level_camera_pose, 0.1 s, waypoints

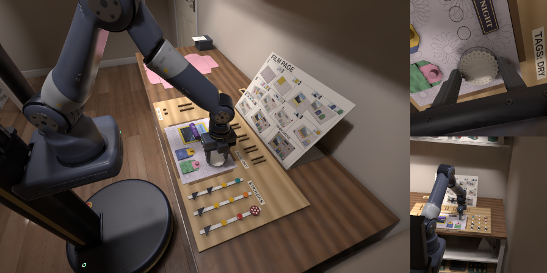R 51 551 428, 0 100 0, 95 0 30, 58. Base. Camera 594, 1 72 70, 100 -1 0
R513638357500600500595500530058 B500500500

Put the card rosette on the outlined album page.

R513638357500600500595500531054
